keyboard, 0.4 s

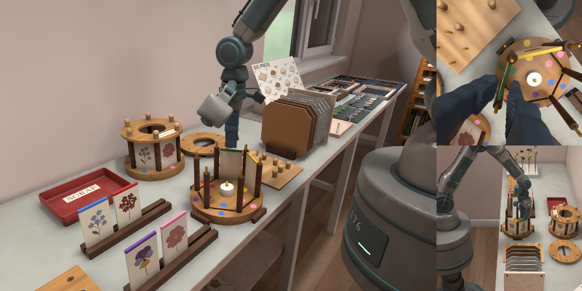R 42 339 738, 0 100 2, -16 1 -99, 18. Base. Camera 496, 1 43 90, 100 -2 0

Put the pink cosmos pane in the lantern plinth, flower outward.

> a30 r26 s72 q15
